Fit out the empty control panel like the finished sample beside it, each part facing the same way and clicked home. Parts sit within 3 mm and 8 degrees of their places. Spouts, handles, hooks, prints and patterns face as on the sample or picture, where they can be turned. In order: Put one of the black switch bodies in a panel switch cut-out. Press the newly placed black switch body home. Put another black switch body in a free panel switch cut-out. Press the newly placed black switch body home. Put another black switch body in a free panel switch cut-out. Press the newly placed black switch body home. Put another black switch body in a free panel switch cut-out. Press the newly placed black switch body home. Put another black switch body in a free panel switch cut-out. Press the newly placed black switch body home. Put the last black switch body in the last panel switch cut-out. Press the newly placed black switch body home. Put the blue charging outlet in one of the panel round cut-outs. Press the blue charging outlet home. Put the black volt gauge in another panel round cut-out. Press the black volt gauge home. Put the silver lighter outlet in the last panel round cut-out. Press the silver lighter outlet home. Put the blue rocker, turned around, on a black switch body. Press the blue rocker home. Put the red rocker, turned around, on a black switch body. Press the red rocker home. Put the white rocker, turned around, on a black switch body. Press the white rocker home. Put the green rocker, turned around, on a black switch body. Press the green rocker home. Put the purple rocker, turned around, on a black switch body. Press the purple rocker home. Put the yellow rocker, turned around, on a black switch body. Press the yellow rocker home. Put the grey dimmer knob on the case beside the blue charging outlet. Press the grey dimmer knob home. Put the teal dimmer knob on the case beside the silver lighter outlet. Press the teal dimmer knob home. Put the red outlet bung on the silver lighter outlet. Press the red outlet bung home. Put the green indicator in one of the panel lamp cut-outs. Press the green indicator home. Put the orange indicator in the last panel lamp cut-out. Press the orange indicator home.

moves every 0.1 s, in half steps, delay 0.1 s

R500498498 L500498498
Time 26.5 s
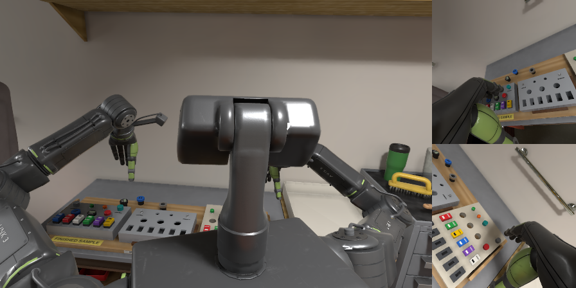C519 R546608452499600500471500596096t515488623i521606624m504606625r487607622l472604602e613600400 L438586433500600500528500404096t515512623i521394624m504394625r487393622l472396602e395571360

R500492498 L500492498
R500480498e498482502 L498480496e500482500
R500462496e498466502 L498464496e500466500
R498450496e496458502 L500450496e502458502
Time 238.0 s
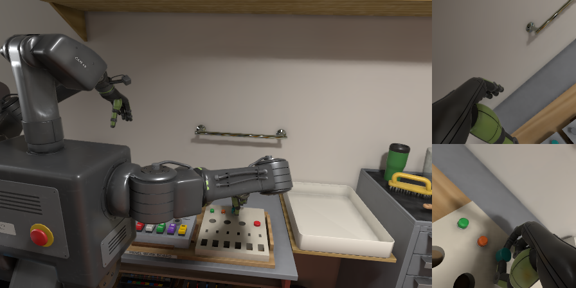C519 R521661498499600500492500600010t518529606i518564608m507544564r490541557l478541551e538577408 L407567505500600500478500402096t515512623i521394624m504394625r487393622l472396602e335553462

R444460483r500502499l500501500
R416470475
R399482472
R395494471
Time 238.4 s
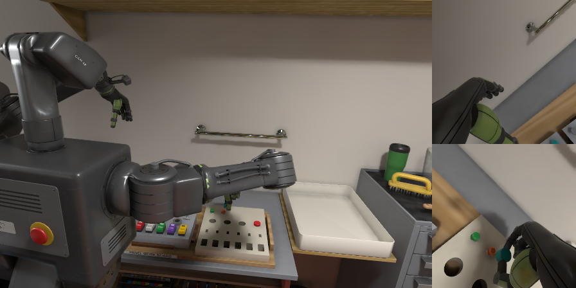C519 R510653495499600500492500600011t517529606i518564608m507545562r490543556l478542551e539572406 L407567505500600500478500402096t515512623i521394624m504394625r487393622l472396602e334552462

R393500471
R395500471e482512528
R403500472e479510532
R414500477e477514532
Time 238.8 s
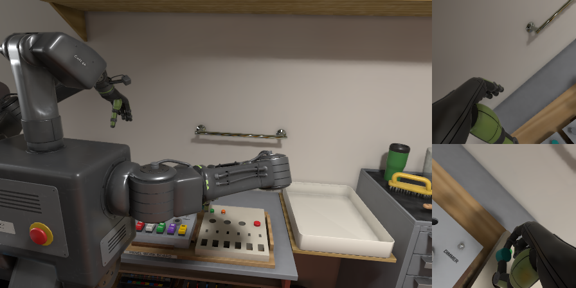C519 R487653489499600500492500600011t517529606i518564608m507545562r490543556l478542551e537575410 L407567505500600500478500402096t515512623i521394624m504394625r487393622l472396602e335553462

R434502481e480514526
R459502487e485512517
R481504492e493508509
R494500497e496502504
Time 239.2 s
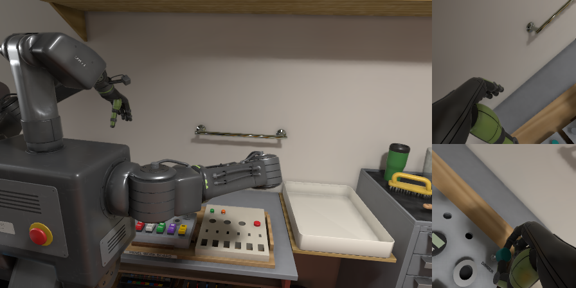C519 R473654484499600500492500600011t517529606i518564608m507545562r490543556l478542551e533577415 L407567505500600500478500402096t515512623i521394624m504394625r487393622l472396602e335553462

Re498500502
hold
hold
hold
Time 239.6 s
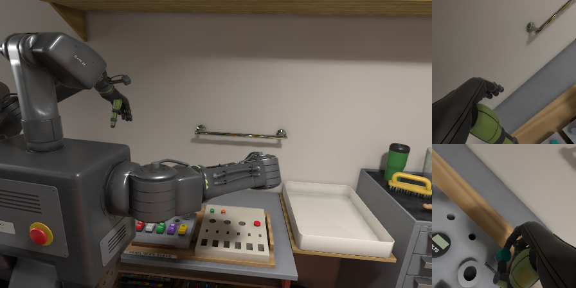C519 R472654484499600500492500600011t517529606i518564608m507545562r490543556l478542551e532578415 L407567505500600500478500402096t515512623i521394624m504394625r487393622l472396602e335553462

R502498498
hold
hold
hold
R500504500502500502500
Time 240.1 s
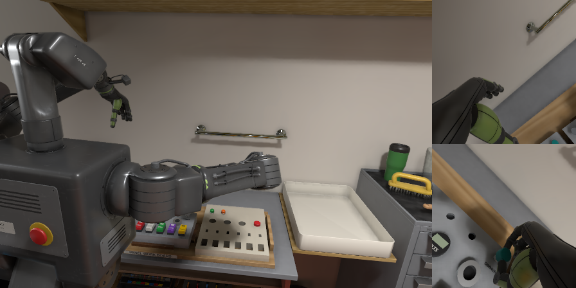C519 R473654484499600500492500600011t517529606i518564608m507545562r490543556l478542551e532578415 L407567505500600500478500402096t515512623i521394624m504394625r487393622l472396602e335553462

R500510500502500504500
R500512498
R498510498
R498510498
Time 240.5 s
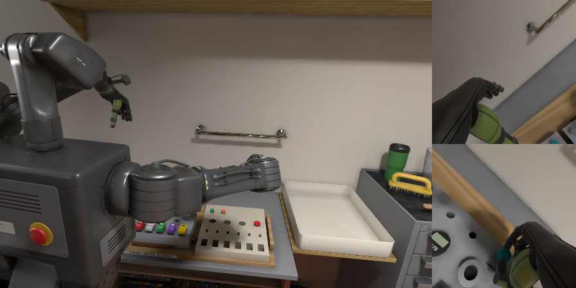C519 R473657484497600501492499600011t517529606i518564608m507545562r490543556l478542551e533579414 L407567505500600500478500402096t515512623i521394624m504394625r487393622l472396602e335553462

R500512498
R500508498
hold
hold
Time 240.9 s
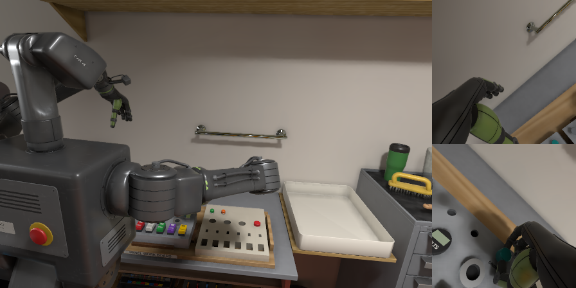C519 R472659484497600501492499600010t517529606i518564608m507545562r490543556l478542551e532581415 L407567505500600500478500402096t515512623i521394624m504394625r487393622l472396602e335553462

Rt499503499i501493497
Rt500501500i501498499
Rt500499500i500501500
Rt500496501i500503500
Rt499495500i499505500
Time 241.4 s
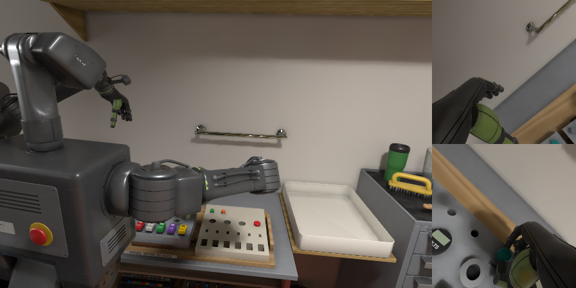C519 R472659484497600501492499600012t517528606i518565608m507545562r490543556l478542551e532581415 L407567505500600500478500402096t515512623i521394624m504394625r487393622l472396602e335553462

hold
Rm500499504r500499502l500499501
Rm500499506r500499504l501498505
Rm500500506r500497505l500499503
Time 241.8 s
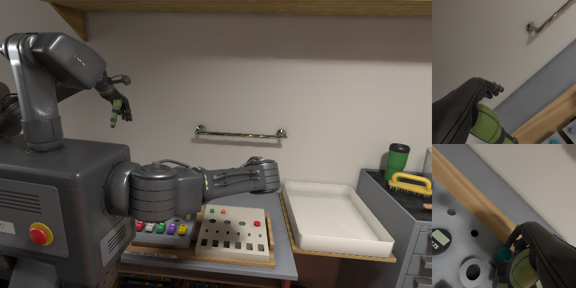C519 R472659484497600501492499600018t516524606i517570608m507544565r490542557l478541552e532581415 L407567505500600500478500402096t515512623i521394624m504394625r487393622l472396602e335553462

Rm500500506r500499506l501499505
R500494498m500500505l501499504
R500480498m500499504r500501503
R498470502r500500502l500500502
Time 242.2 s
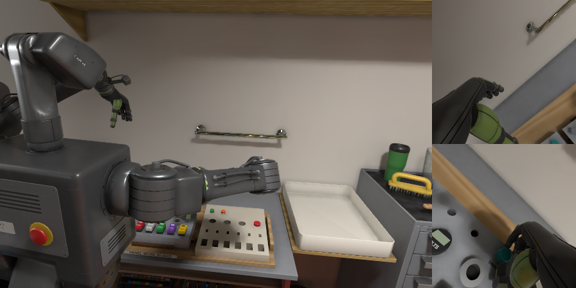C519 R472658484497600501492499600018t516524606i517570608m507544572r490541564l479539558e532581414 L407567505500600500478500402096t515512623i521394624m504394625r487393622l472396602e335553462

R497476512500500498500e491482515
R494488523r500499501l500500501e484486523
R494498523500500498500
R497506512
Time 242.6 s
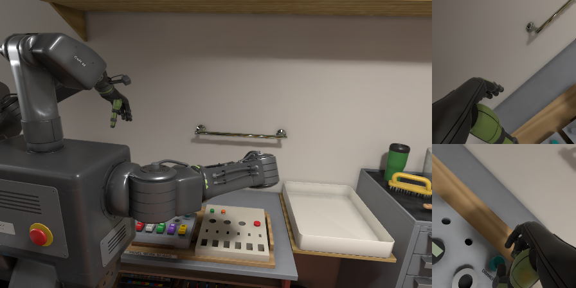C519 R472654488498600501492499600018t516524606i517570608m507543574r490540566l479539559e531577417 L407567505500600500478500402096t515512623i521394624m504394625r487393622l472396602e335553462

R500514502
R500520498
R500524496t501500501
R499528494
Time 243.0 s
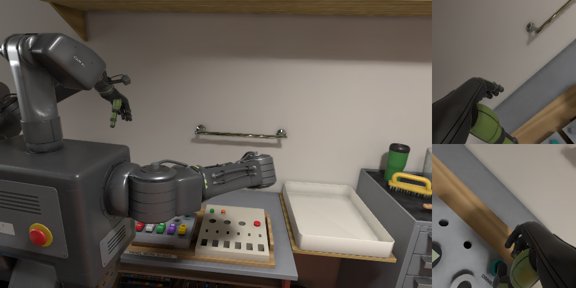C519 R471656489499600501492499600017t516525604i517570608m507543574r490540566l479539559e530579418 L407567504500600500478500402096t515512623i521394624m504394625r487393622l472396602e335553462

R502530496t502498503
R502530496
R501530494t503497504
Rt503496505
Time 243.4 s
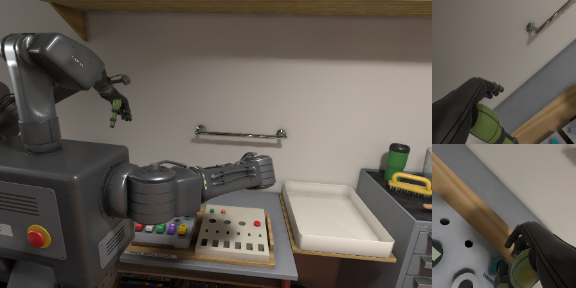C519 R471657489499600501492499600016t515526602i517570608m507543574r490540566l479539559e529579418 L407567504500600500478500402096t515512623i521394624m504394625r487393622l472396602e335553462

Rt504496506
R501528494t504495506
Rt505495507
hold
R501524494t505494507
R499506492t505494507
R503486492500500500500t505493508
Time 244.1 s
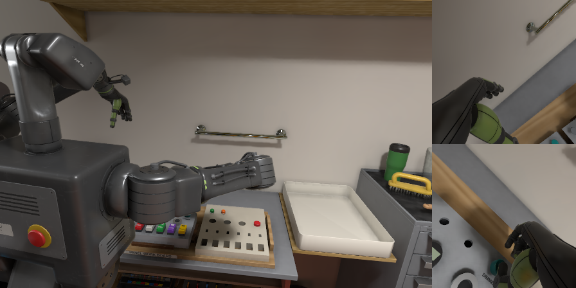C519 R472656489499600501492499600016t516525604i517570608m507543574r490540566l479539559e529579418 L407567504500600500478500402096t515512623i521394624m504394625r487393622l472396602e335553462

R527478488500496500500
R559478485502492500500e533476461
R589484480502488500500t498502498e540470448
R607492479500484500500t496504495e543472436
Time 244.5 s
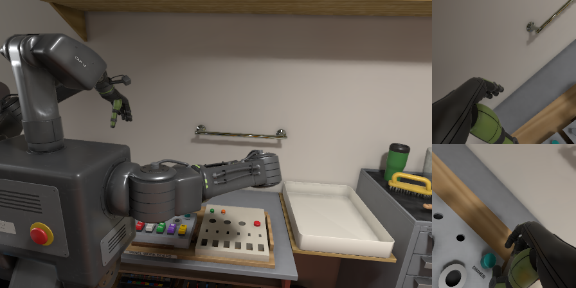C519 R478653488499600500489500599023t521519612i517570608m507543574r490540566l479539559e534575414 L407567505500600500478500402096t515512623i521394624m504394625r487393622l472396602e335553462

R615496480500484502500t496504495e537474439
R617498484500484502500e528474449
R611500483500484500500e520482456 Le504502502
R607494485502484498500t500501500e519498458
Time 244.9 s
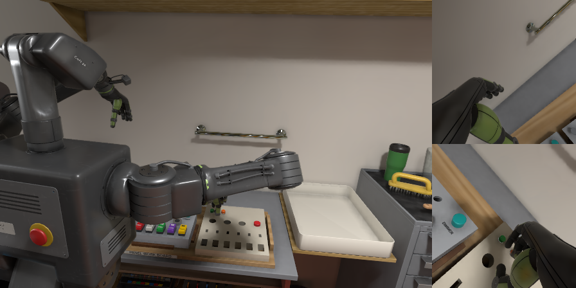C519 R503653484498600500477500597019t517523606i517570608m507543574r490540566l479539559e542570400 L407567505500600500478500402096t515512623i521394624m504394625r487393622l472396602e335553462

R609498483500484498500e516526454
R611498479500484500500e513536461
R605506479500484500500
R595516484500484498500
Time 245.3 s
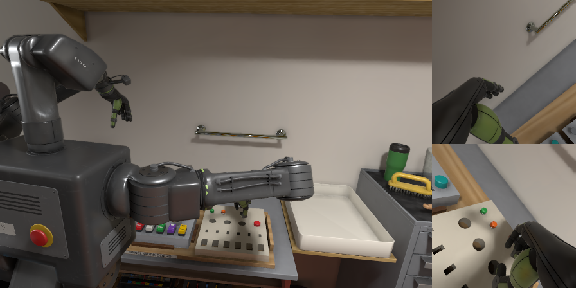C519 R528652482499600500467499594018t517524606i517570608m507543574r490540566l479539559e546573390 L407567505500600500478500402096t515512623i521394624m504394625r487393622l472396602e335553462

R563530489500488498500
R530530495
R510520497
R500506498500498500500
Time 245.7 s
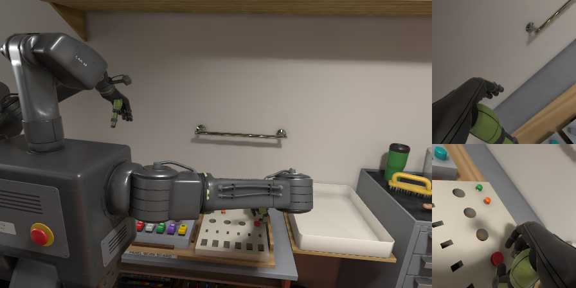C519 R543658480499600500459499591017t517524606i517570608m507543574r490540566l479539559e545579390 L408567505500600500478500402096t515512623i521394624m504394625r487393622l472396602e335553462

hold
hold
hold
hold
hold
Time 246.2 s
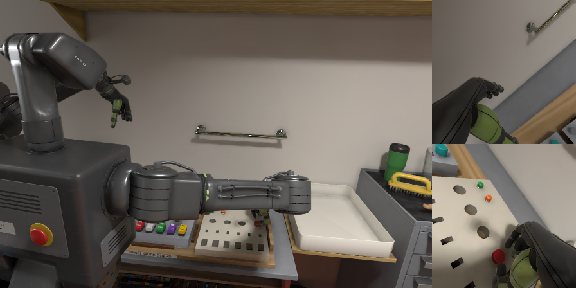C519 R543659480499600500459499591017t517524606i517570608m507543574r490540566l479539559e545580390 L407567505500600500478500402096t515512623i521394624m504394625r487393622l472396602e335553462

R496494498
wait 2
R498498498
hold
R496502500
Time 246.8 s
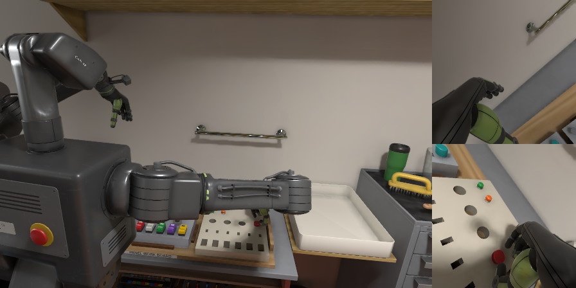C519 R543659480499600500459499591017t517524606i517570608m507543574r490540566l479539559e545580390 L407567505500600500478500402096t515512623i521394624m504394625r487393622l472396602e335553462

R496510500
R498518498
R500520498
R498516498
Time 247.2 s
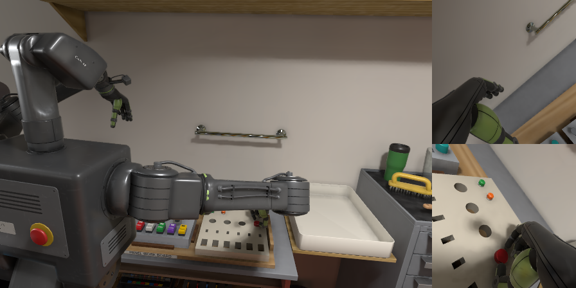C519 R543663480499600500459499591017t517524606i517570608m507543574r490540566l479539559e545582391 L407567505500600500478500402096t515512623i521394624m504394625r487393622l472396602e335553462

hold
hold
hold
Rt501504500i501495500
hold
